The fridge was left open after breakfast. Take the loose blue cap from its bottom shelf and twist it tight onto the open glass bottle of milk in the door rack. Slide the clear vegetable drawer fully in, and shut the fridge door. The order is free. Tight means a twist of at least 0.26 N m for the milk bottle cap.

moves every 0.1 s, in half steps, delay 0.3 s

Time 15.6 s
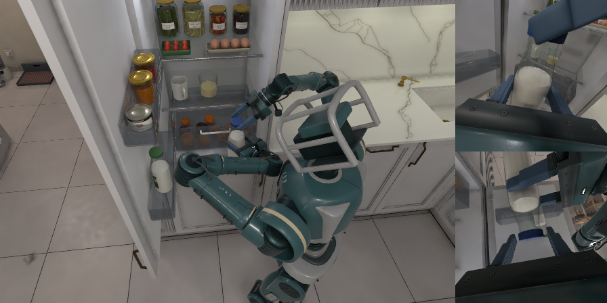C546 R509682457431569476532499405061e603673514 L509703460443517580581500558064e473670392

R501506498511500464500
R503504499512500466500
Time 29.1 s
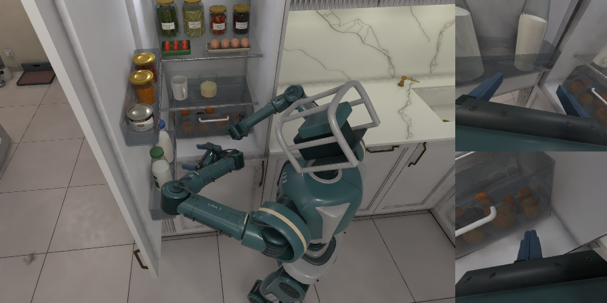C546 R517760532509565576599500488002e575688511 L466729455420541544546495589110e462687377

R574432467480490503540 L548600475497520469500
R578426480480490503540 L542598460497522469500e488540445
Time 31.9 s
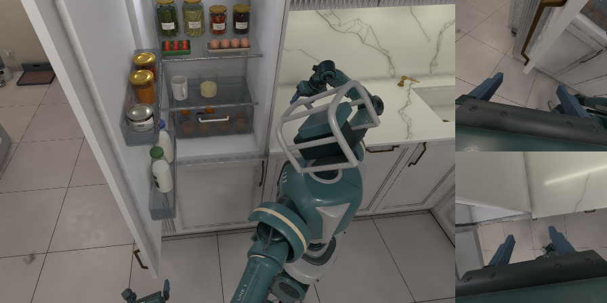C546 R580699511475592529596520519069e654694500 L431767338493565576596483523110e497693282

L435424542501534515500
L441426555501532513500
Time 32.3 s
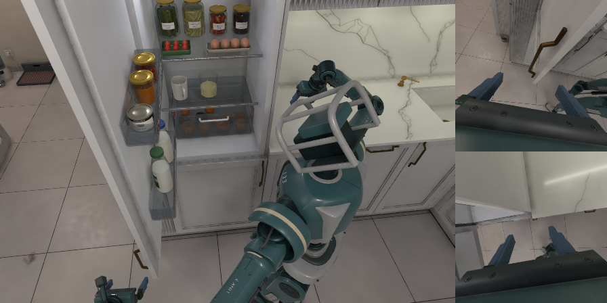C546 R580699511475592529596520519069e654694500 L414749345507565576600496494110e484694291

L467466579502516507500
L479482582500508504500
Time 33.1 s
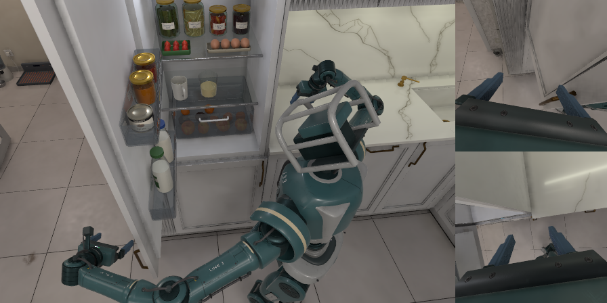C546 R580699511475593529596520519069e654694500 L406739372514564575598503479110e469694308

L559500520503512499500
L573500529501516498500
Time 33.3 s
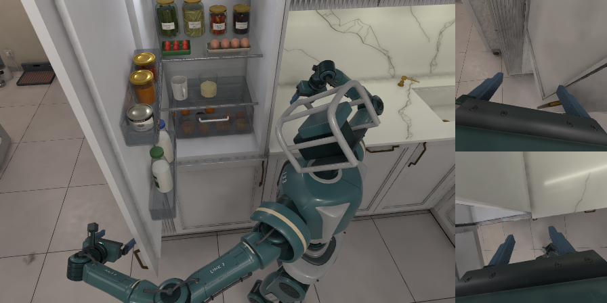C546 R580699511475593529596520519069e654694500 L409739374514564575598503479110e471693305

L576498532503514499500
L572500531503514499500
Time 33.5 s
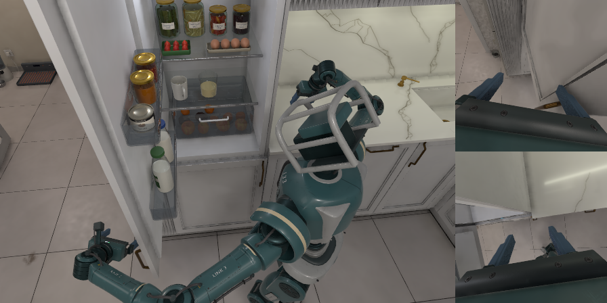C546 R580699511475593529596520519069e654694500 L415739375517563575597503475110e473694302

L570500530503514499500
L578498537503516499500
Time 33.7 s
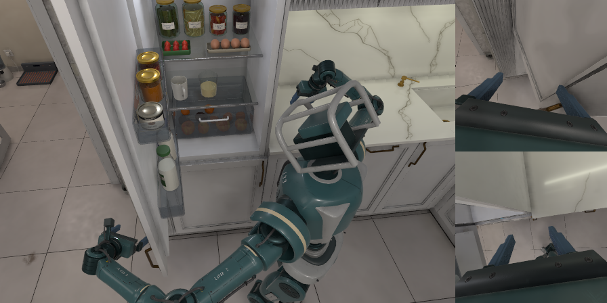C546 R581699511475593529596520519069e654694500 L423739379521563575595503470110e475694300

L588498545503516497500
L595500554503518497500
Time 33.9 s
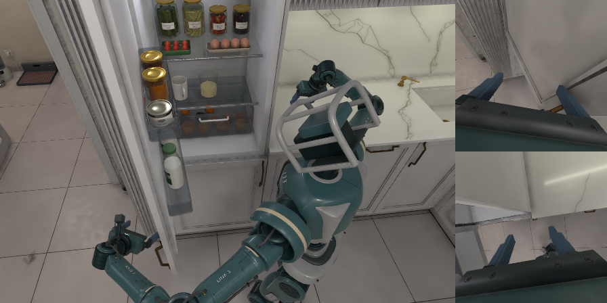C546 R580699511475593529596520519069e654694500 L431739382525563574594503465110e476694298

L596500559503516497500
L592500562503516497500
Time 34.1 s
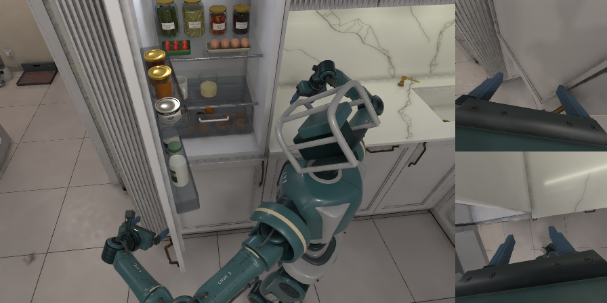C546 R580699511475592529596520519069e654694500 L440739387530562573591503460110e477694297

L590498563503516497500
L587498566503514497500e478496526
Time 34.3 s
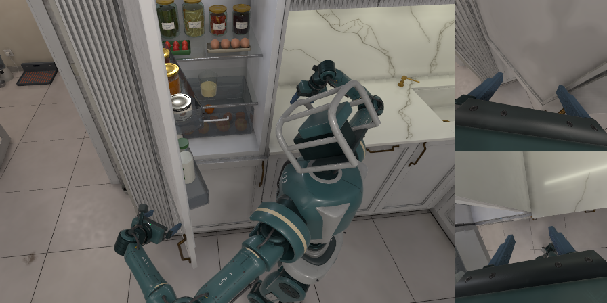C546 R580699511475593529596520519069e654694500 L450739393535561571589503454110e477694297

L583498569505512498500e473496533
L582498573505512498500e468498541
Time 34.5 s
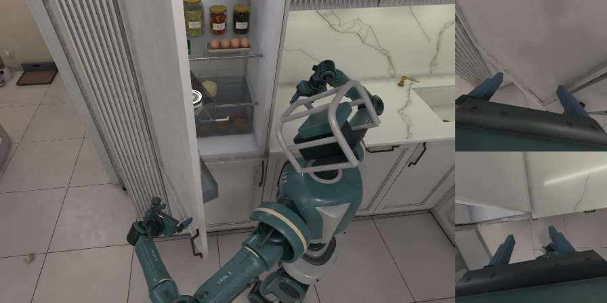C546 R580699511475592529596520519069e654694500 L460739400540559570586503449110e476694299

L579500574503512499500e462498552
L574500578503512499500
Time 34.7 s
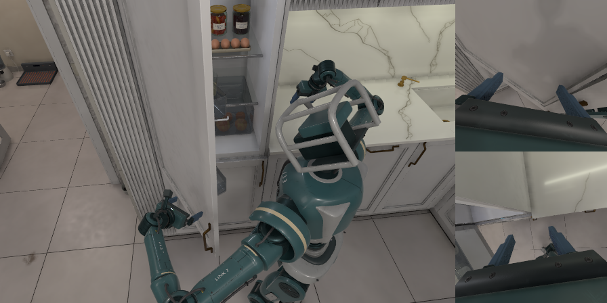C546 R580699511475592529596520519069e654693500 L469739408544558569583503445110e473694302

L570500581503510497500
L565498584503510497500
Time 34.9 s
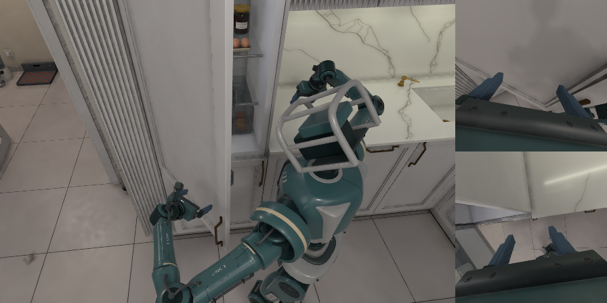C546 R580699511475593529596520519069e654694500 L478739416547557567581503441110e469694308

L562498587503510497500
L556500591503508497500
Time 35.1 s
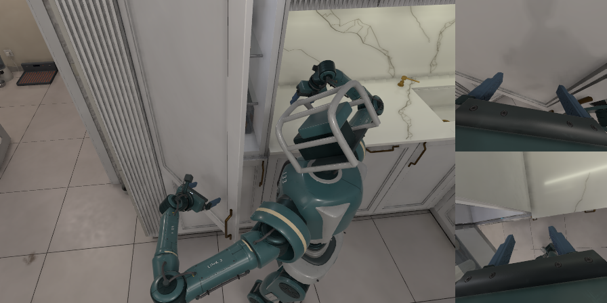C546 R580699511475592529596520519069e654694500 L485739425550556566578503438110e464694316

L552498596503506497500e477500604
L548498603503506497500e483498609
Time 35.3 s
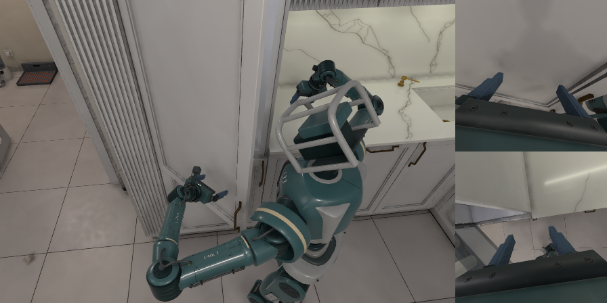C546 R580699511475592529596520519069e654694500 L493739437554554564575503434109e460694326

L543500603505504498500e493504611
L536500600506502496500e502510605
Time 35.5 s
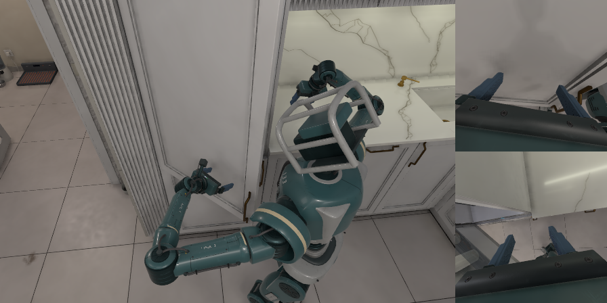C546 R580698511475592529596520519069e654694500 L498739445556553564574503433110e458694337

L531498596e508512595
L525500594505498498500e514512590
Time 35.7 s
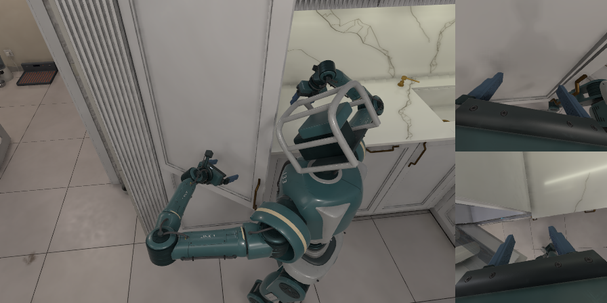C546 R580699511475593529596520519069e654694500 L502739456558551563573503431110e457695349

L519500592505496498500e518510583
L513498586503494497500e521512571
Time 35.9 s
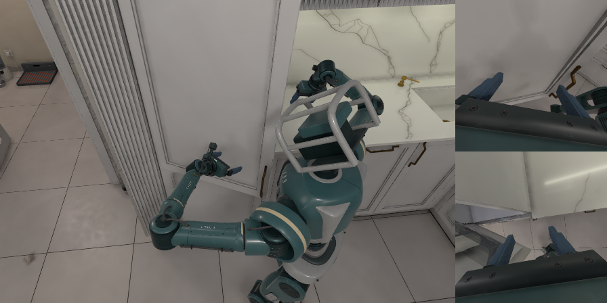C546 R580699511475592529596520519069e654694500 L506738467559550564572503431110e458696360

L508498576503494497500e523514566
L506500566503494499500
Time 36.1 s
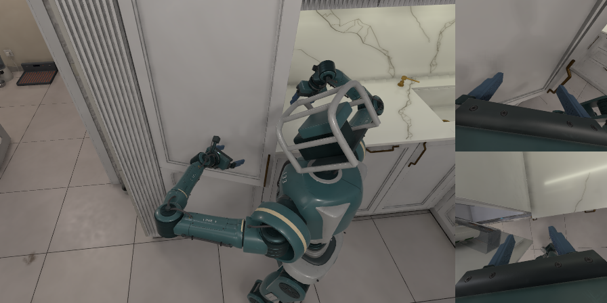C546 R580699511475593529596520519069e654694500 L508738477559548565573503432110e459697370

L503500555503494499500
L501500532
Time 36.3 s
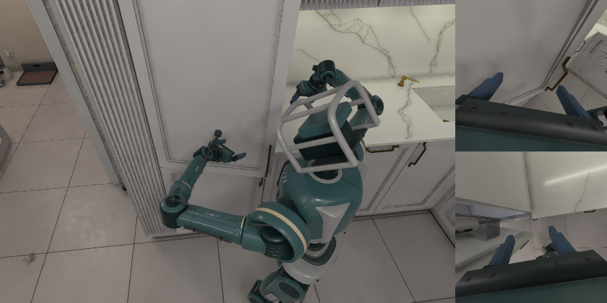C546 R580699511475592529596520519069e654694500 L510738486558546567574503433110e462699377

hold
hold
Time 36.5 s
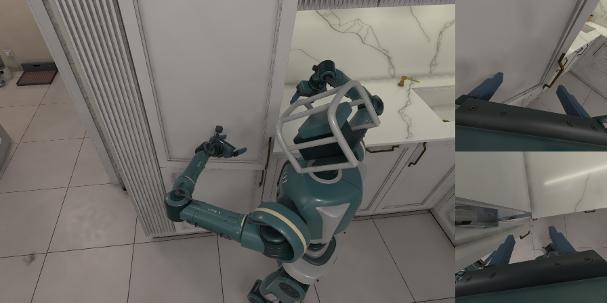C546 R580699511475593529596520519069e654694500 L510738492557546568576503435110e464699382

hold
hold
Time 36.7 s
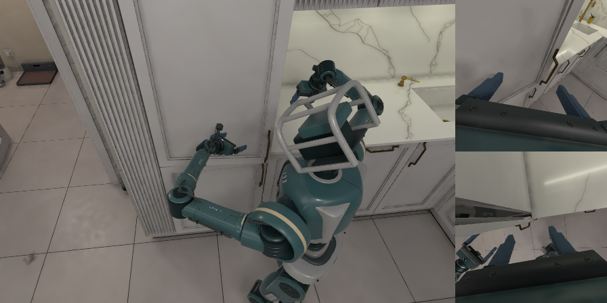C546 R580699511475592529596520519069e654694500 L510738493557545569576503435110e465700383

hold
hold
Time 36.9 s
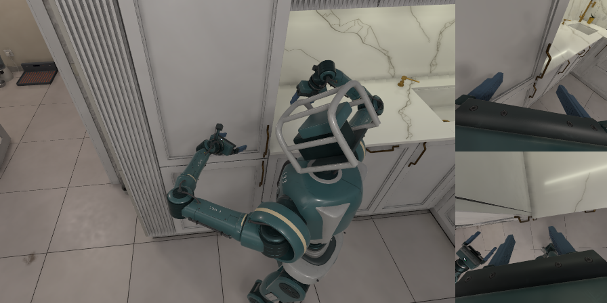C546 R580699511475592529596520519069e654694500 L510738493557545569576503435110e465700383

L499498497
hold
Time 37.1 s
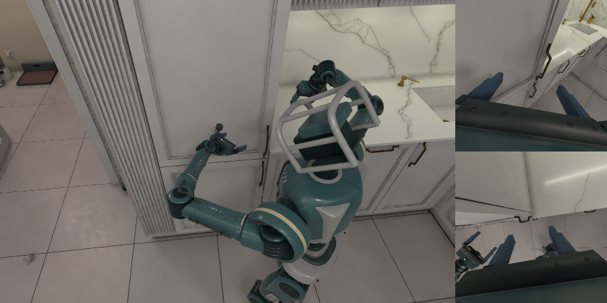C546 R580699511475592529596520519069e654694500 L510738493557545569576503435110e465700383

hold
hold
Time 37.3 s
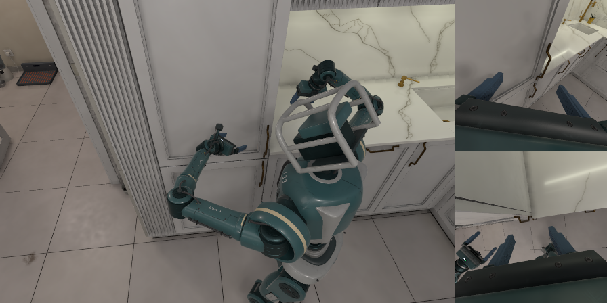C546 R580699511475592529596520519069e654694500 L510738493557545569576503435110e464700383

L504500484
L506500466
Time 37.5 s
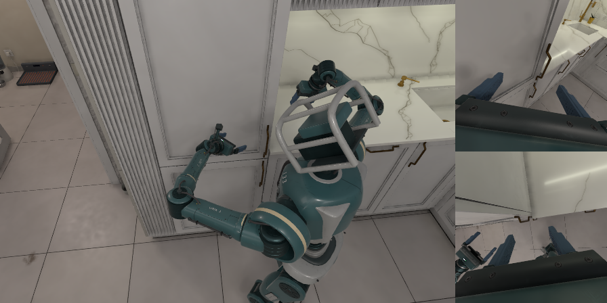C546 R580699511475592529596520519069e654694500 L510738493557545569576503435110e464700383

L508500443
L512500428
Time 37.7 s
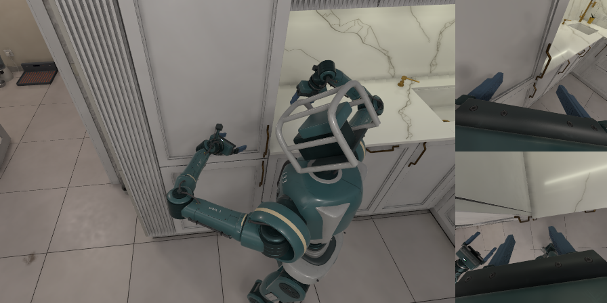C546 R580699511475593529596520519069e654694500 L510738492557545569576503435110e464699382

L514500422
L513502424
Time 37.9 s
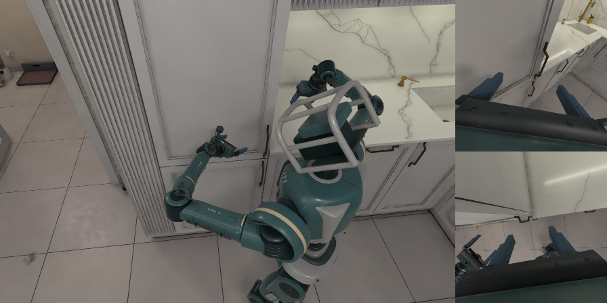C546 R580699511475593529596520519069e654694500 L511738486556545569576504435110e462698377

L511502440
L507500462
